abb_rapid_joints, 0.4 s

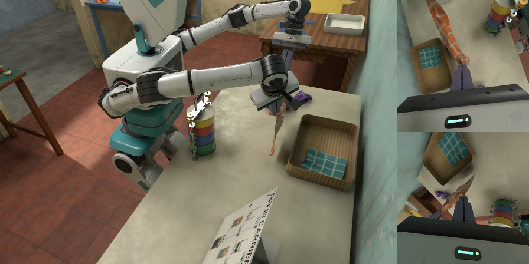R joints 126 21 -124 55 -23 80 72, 575 -81 290, 1 53 -85, -73 -57 -37, 2. L joints 112 30 -92 58 122 -98 -68, 557 158 270, -4 -39 -92, -98 20 -5, 2. Torso joints 285. Base. Camera 661 -837 855, -33 67 -66, 92 39 -6
T_ROB_R: MoveAbsJ [125.5,20.5,-123.9,55.0,-23.4,80.0,71.8], vmax, fine, tool0;
T_ROB_R: g_MoveTo 1.8;
T_ROB_L: MoveAbsJ [111.8,30.0,-91.5,57.6,122.2,-97.8,-68.3], vmax, fine, tool0;
T_ROB_L: g_MoveTo 2.1;
Set_torso [285.1];
Set_base [0.0,0.0,0.0];

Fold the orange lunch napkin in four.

T_ROB_R: MoveAbsJ [126.2,21.2,-124.8,53.0,-18.8,80.5,86.1], vmax, fine, tool0;
T_ROB_R: g_MoveTo 0.4;
T_ROB_L: MoveAbsJ [112.1,27.5,-90.3,49.1,123.2,-100.1,-68.6], vmax, fine, tool0;
T_ROB_L: g_MoveTo 0.0;
